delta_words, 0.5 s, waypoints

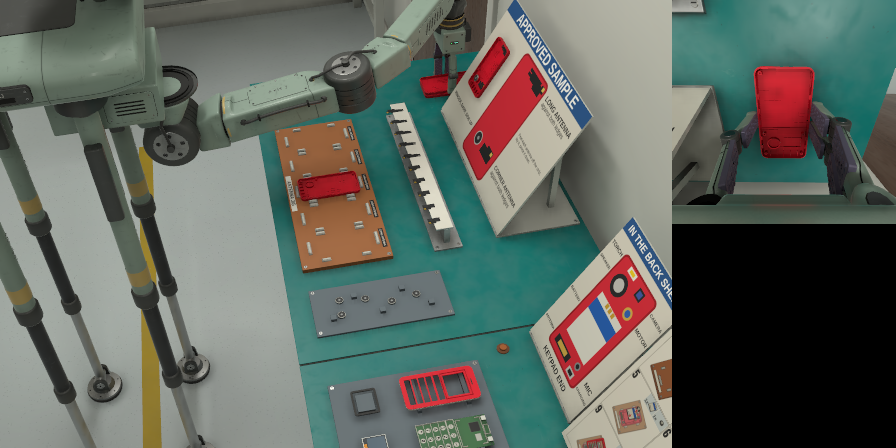R 201 1175 1687, 1 100 0, -17 1 99, 64. Base. Camera 1203, -4 70 72, 100 5 0

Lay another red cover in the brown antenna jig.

R left 28 up 24 near 1 cw 11 close 10 B500500500
